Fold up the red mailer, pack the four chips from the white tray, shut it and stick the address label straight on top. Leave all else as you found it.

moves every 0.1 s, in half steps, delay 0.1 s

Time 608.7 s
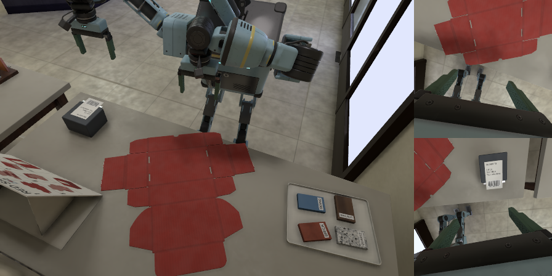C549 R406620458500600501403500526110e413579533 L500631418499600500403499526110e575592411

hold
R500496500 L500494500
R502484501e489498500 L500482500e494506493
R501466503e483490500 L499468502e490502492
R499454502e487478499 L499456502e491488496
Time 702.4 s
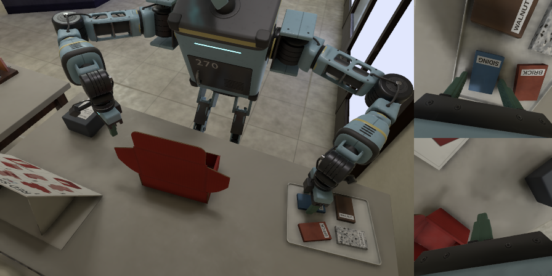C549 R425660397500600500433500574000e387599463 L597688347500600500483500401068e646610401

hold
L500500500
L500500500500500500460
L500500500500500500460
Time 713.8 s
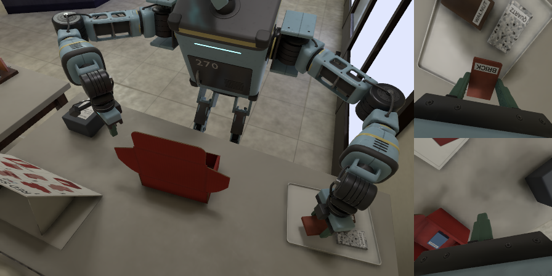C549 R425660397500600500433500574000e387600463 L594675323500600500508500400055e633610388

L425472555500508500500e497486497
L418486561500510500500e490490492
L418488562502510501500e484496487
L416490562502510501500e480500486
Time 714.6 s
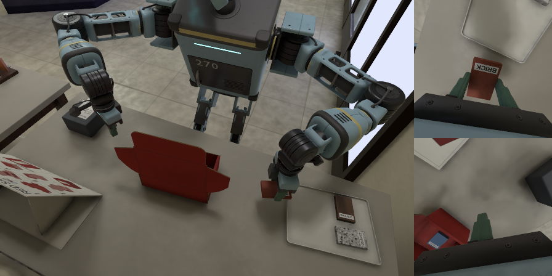C549 R425660397500600500433500574000e387600463 L560665347501600500494500400055e627606383

L410494549502510501500
L406498543502510501500
L403502535500510500500
L402502531500510500500e417498472
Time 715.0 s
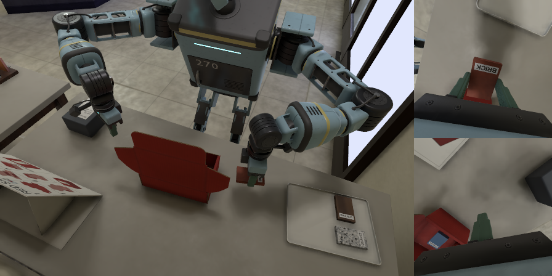C549 R425660397500600500433500574000e387600463 L541664358501600500487500401055e614607377

L400502530500510500500
L400502530499510502500
L400502530499510502500
L401504528500510500500
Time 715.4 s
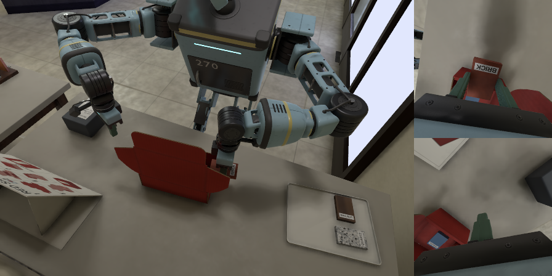C549 R425660397500600500433500574000e387600463 L519665364501600500479500402055e595607371

L401504528500510500500
L400504530499508502500
L407502528499504502500
L441502518
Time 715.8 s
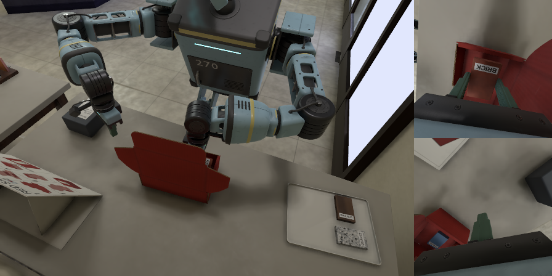C549 R425660396500600500433500574000e387600463 L498665370501600500473500404055e574609371

hold
hold
L503498499
L500504500
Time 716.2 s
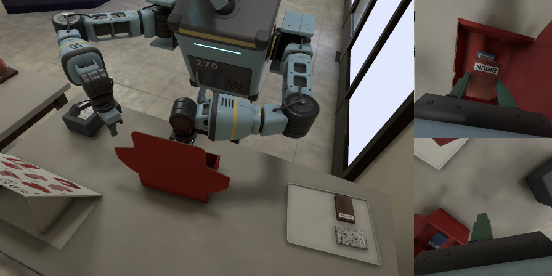C549 R425660396500600500433500574000e387600463 L490666372501600500472500404055e567609372

L500530500
L500562500
L500576500e496532505
L500574500
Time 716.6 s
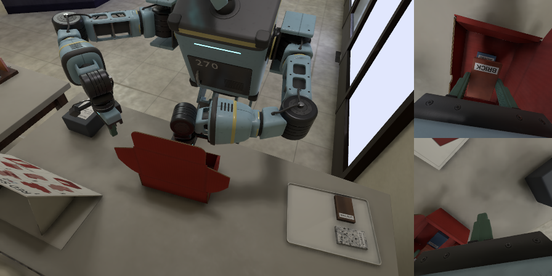C549 R425660397500600500433500574000e387600463 L490672372501600500472500404055e566613372

L499552502
L501532503
L500516500
L500512500500500500510
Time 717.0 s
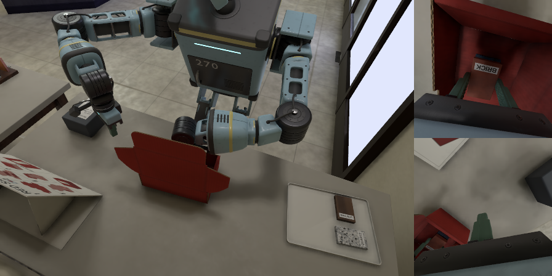C549 R425660397500600500433500574000e387600463 L490684372501600500472500404055e566618373

L500506500500502500509
hold
hold
hold
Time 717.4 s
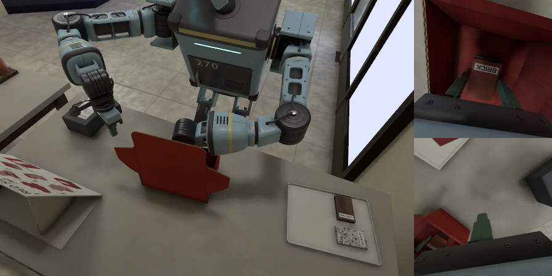C549 R425660397500600500433500574000e387600463 L490686372501600500471500404064e566619374

hold
L500454500
L503412499
L520396493
L544414487501498498508
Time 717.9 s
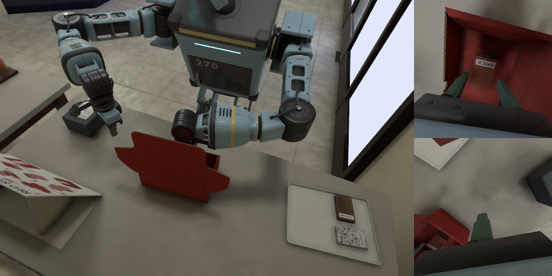C549 R425660397500600500433500574000e387600463 L491674372500600500471500404064e567614373

L571446478
L590480473
L600498470
L602500471
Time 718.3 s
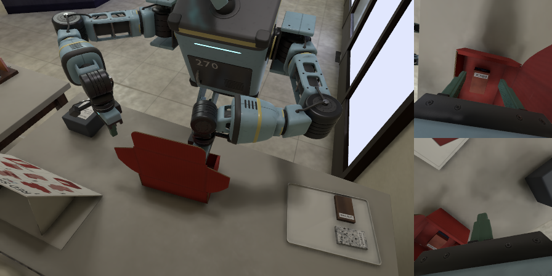C549 R425660397500600500433500574000e387600463 L507664367501600500472500404072e580608371

L602498471500498500500
L602498471e597490516
L600498470
L600498470
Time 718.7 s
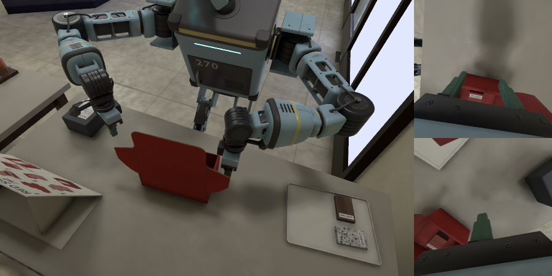C549 R425660397500600500433500574000e387600463 L529664361500600500473500404072e602607373

L599498466
L598500463500498500500
L596500458
L593502455501498498500
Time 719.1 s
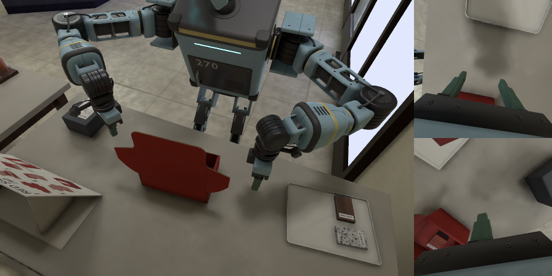C549 R425660397500600500433500574000e387600463 L550664354500600500474500404072e620607380

L591502449e547492529
L589502449
L591502448500498500500
L593502448
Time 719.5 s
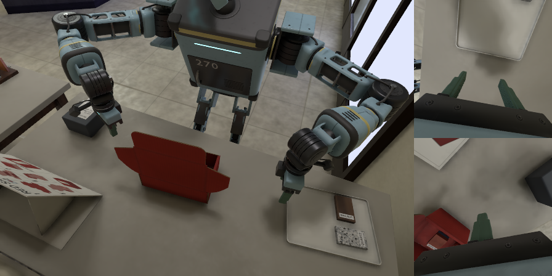C549 R425660397500600500433500574000e387600463 L570664344501600500474500403072e632606386

L591502449
L591502449
L591502449500498500500
L591502448
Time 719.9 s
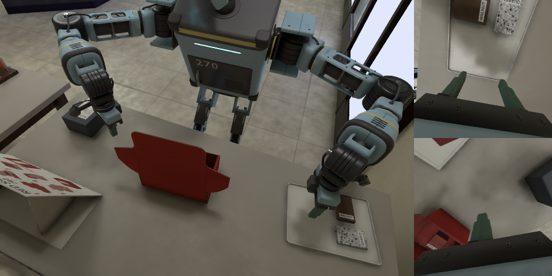C549 R425660397500600500433500574000e387600463 L590664333500600501475501403072e638606391

L589504447e506494507
L591504448
L589504447498498499500
L583514451
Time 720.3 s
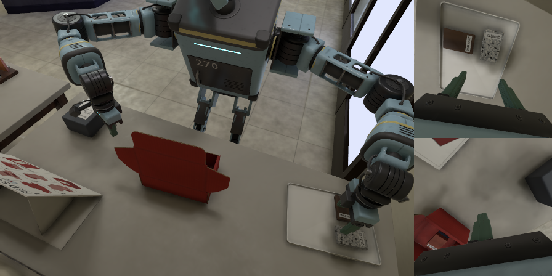C549 R425660397500600500433500574000e387600463 L610665322500600501476501403072e639606393

L560546468
L530574484
L511558494
hold
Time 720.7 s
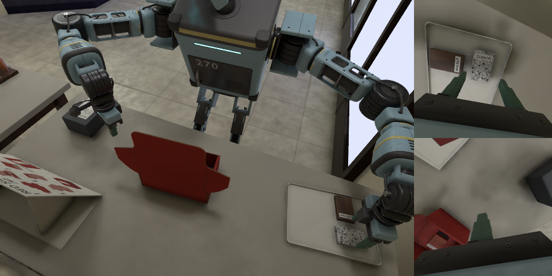C549 R425660397500600500433500574000e387600463 L621676316500600501477501403072e636609390

L500500500498498499500
L500500500
hold
L500504500
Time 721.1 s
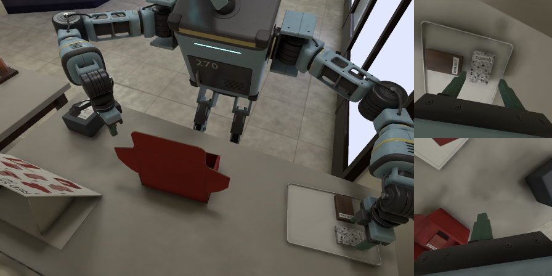C549 R425660397500600500433500574000e387600463 L621676316500600500477500403072e636610390

L503514503
L508526507
L510534508
L508534507
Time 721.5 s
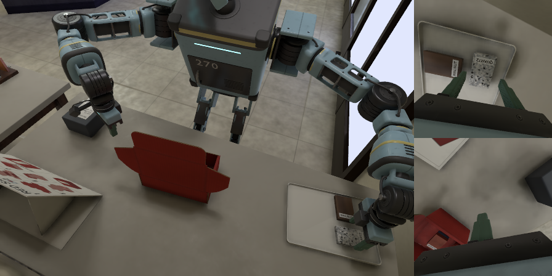C549 R425660397500600500433500574000e387600463 L622680317501600500477500403072e636611391

L507532505
L502526501
L500522500
L500516500
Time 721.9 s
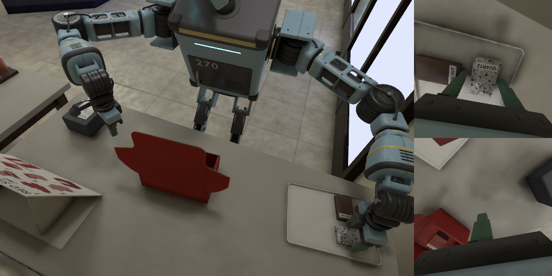C549 R425660397500600500433500574000e387600463 L623687317501600500477500403072e636614391

L500510500
hold
hold
L500500500500500500460
L500500500500500500460
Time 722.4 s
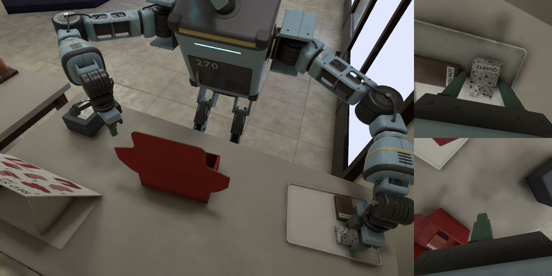C549 R425660397500600500433500574000e387600463 L623688317501600500477500403072e636614391

L500500500500500500460
L500500500500500500460
L500500500500500500490
L500500500500500500490
L500500500500500500490
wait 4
L500454500
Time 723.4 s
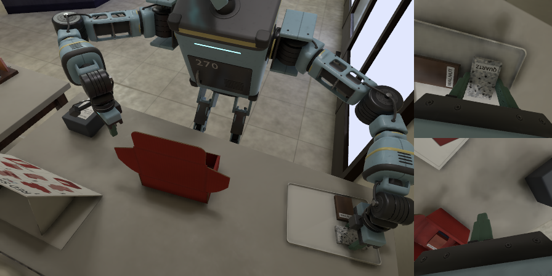C549 R425660397500600500433500574000e387600463 L623688317501600500477500403055e636614391

L495412502
L476400512e519458512
L451420526
L428450536
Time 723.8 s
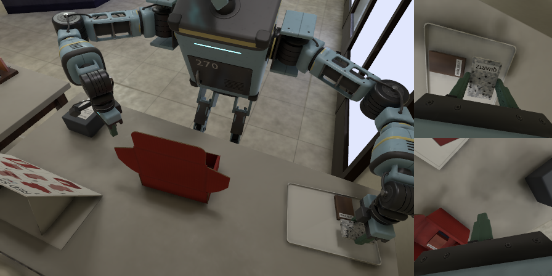C549 R425660397500600500433500574000e387600463 L621675319500600500477500403055e639609393

L414476546
L408490550502502501500
L406492549
L403494550502502501500
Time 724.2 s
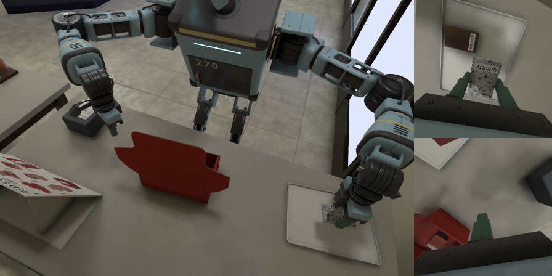C549 R425660396500600500433500574000e387600463 L604667327501600500477500403055e641607394

L403492550
L406492549e479494481
L406492549500502500500
L406492549
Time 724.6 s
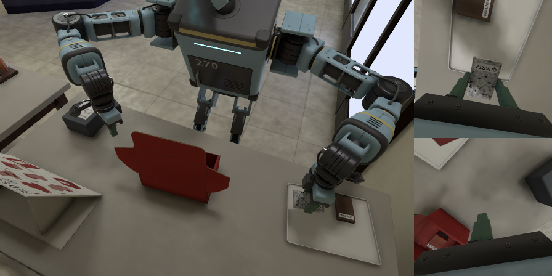C549 R425660396500600500433500574000e387600463 L583666338501600500476500403055e638606391

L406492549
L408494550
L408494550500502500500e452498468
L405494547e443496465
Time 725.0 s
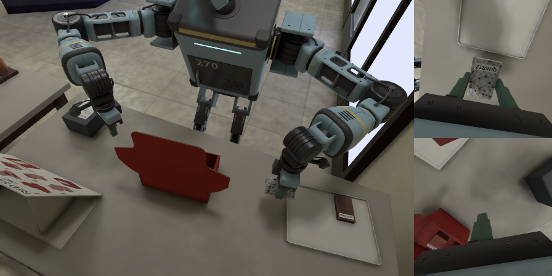C549 R425660396500600500433500574000e387600463 L563665348501600500475500403055e630607385

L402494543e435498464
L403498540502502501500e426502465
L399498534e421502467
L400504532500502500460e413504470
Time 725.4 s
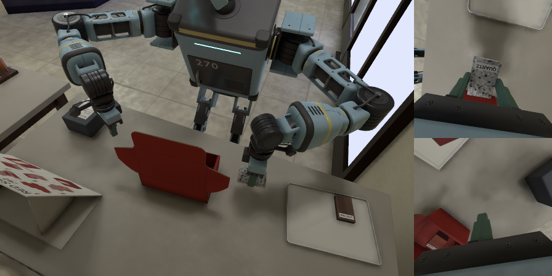C549 R425660397500600500433500574000e387600463 L542664357501600500474500403045e615606377

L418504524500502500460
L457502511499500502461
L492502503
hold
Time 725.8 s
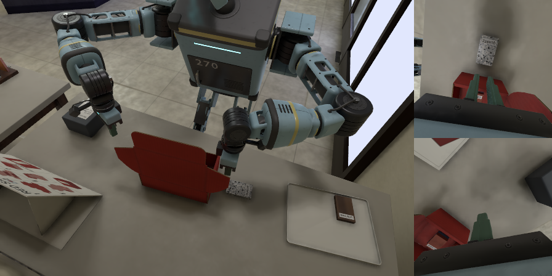C549 R425660397500600500433500574000e387600463 L525664362501600500473500404010e601607373

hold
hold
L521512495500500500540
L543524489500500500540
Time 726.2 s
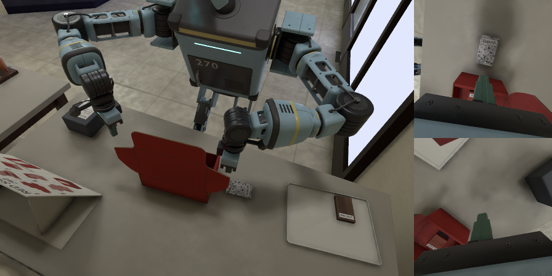C549 R425660397500600500433500574000e387600463 L526664362500600500473500404000e601607373

L551532485500498500540
L546534488500498500540
L533542492500498500540
L521552495500500500534
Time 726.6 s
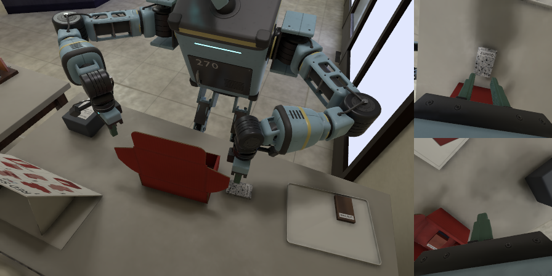C549 R425660397500600500433500574000e387600463 L535670360500600500474500403042e610610375

L510558497500500500500
L503558499
L500552500
L500542500
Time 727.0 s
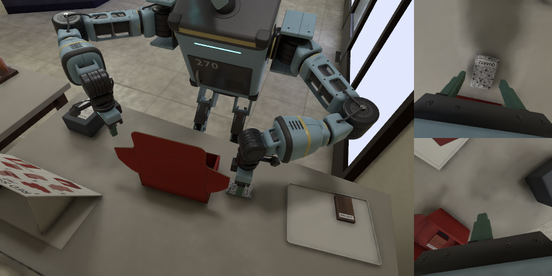C549 R425660397500600500433500574000e387600463 L538682359500600500475500403076e611615377

L500530500
L500518500
L500508500
hold
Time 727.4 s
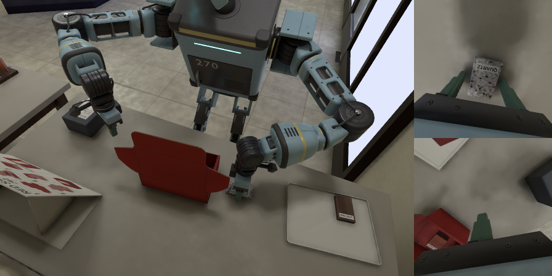C549 R425660397500600500433500574000e387600463 L538689359501600500475500403076e611619377

hold
L500500500500500500460
L500500500500500500460
L500500500500500500460
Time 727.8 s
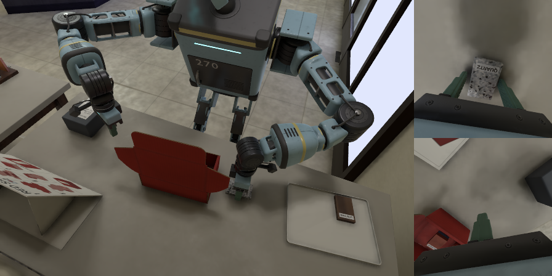C549 R425660397500600500433500574000e387600463 L538690359500600500475500403062e611619377

L499500502500500500460
L500500500500500500490
L500500500500500500490
L500500500500500500490
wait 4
L500460500e503476497
L500420500e506460496
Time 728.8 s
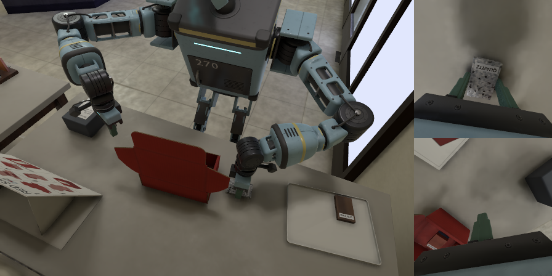C549 R425660397500600500433500574000e387600463 L538690359500600500475500403055e611619377

L496400499e506452496
L490406503
L467422508500502500500
L441444518
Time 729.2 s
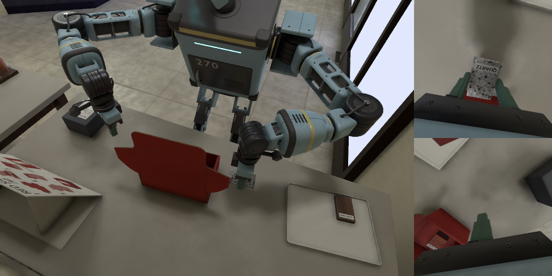C549 R425660397500600500433500574000e387599463 L537671359500600500475500403055e612610376

L422470523
L413492524500502500500
L408504526
L408504526e412500489
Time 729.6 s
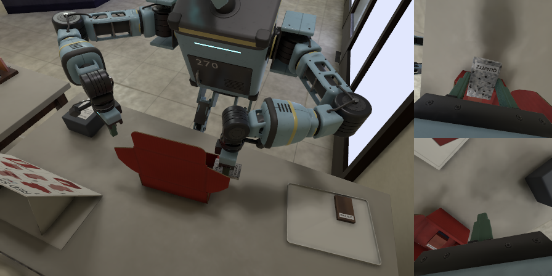C549 R425660397500600500433500574000e387599463 L522664363500600500473500404055e598608372

L408504526500502500500e410498495
L408504526e412500500
L408504526
L415504525
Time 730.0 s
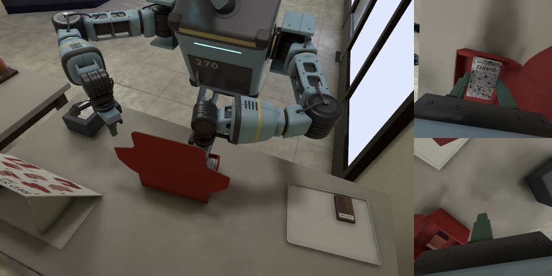C549 R425660396500600500433500574000e387599463 L502665369501600500472501404055e578608371

L445500515499502502500
L481500505
hold
hold
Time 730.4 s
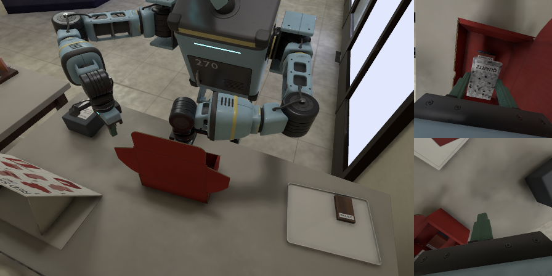C549 R425660397500600500433500574000e387600463 L490665372500600500471500404055e566609372

hold
hold
L502524501
L502550501
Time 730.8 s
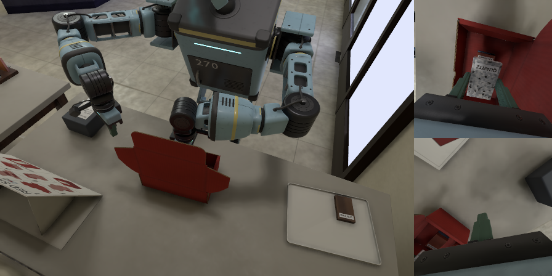C549 R425660397500600500433500574000e387600463 L490666372500600500471500404055e567609372

L500564500
L498558499
L500544500
L499528502
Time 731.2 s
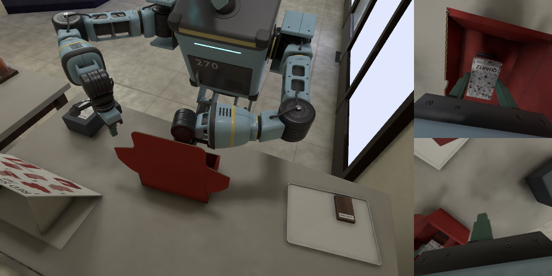C549 R425660396500600500433500574000e387600463 L490678372500600500471500404055e566615373

L500518500
L500512500500500500510
L500504500500500500509
hold
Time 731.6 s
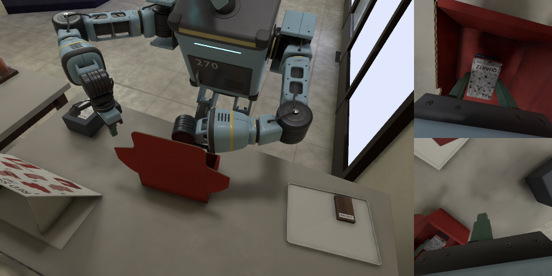C549 R425660397500600500433500574000e387600463 L490682372500600500471500404059e566618373

hold
hold
hold
L500462500
L505426498
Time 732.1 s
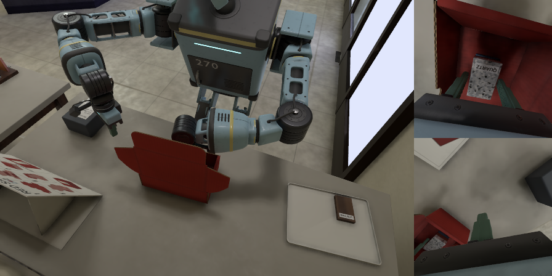C549 R425660397500600500433500574000e387600463 L490682372500600500471500404064e566618373

L522412493
L544426487500500500508
L568456479500512500500
L588484472500524500500
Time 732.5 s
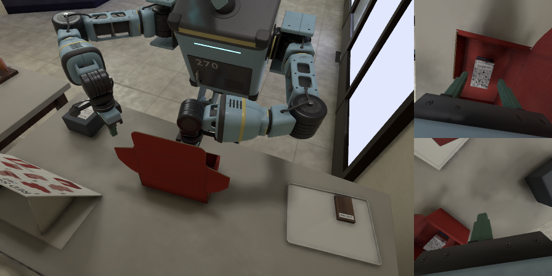C549 R425660397500600500433500574000e387600463 L497665370500600500470499405072e571609371

L597498471503530499500
L599500472501530498500e593490504
L599500472500530500500
L600498470500530500500
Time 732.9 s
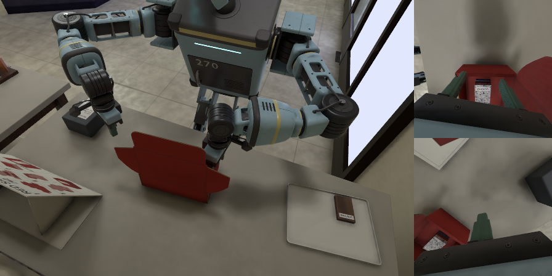C549 R425660396500600500433500574000e387599463 L517664365500600500450500413072e591608371

L599498472501530498500
L599498472501532498500
L599500472500532500500
L598500474502530501500
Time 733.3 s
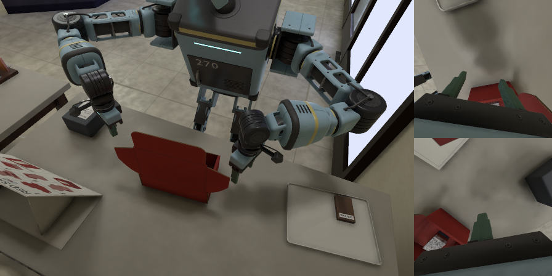C549 R425660397500600500433500574000e387599463 L539664359500600500431500427072e611607376

L599500476501530498500
L601500477501530498500e572490541
L600502479500530500500
L600502479500530500500
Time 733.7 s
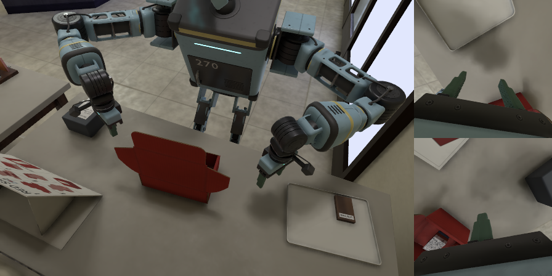C549 R425660397500600500433500574000e387600463 L561664354500600500417500444072e628606384

L600502479500530500500
L600502479500530500500
L602502480500532500500
L600504481500532500500
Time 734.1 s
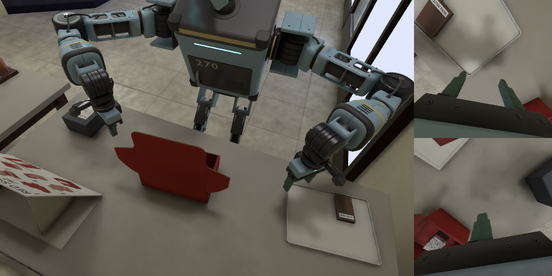C549 R425660396500600500433500574000e387600463 L583664350500600500406500465072e642606395

L600504481500530500500
L600502479501530498500
L600502479501530498500
L600504481500532500500
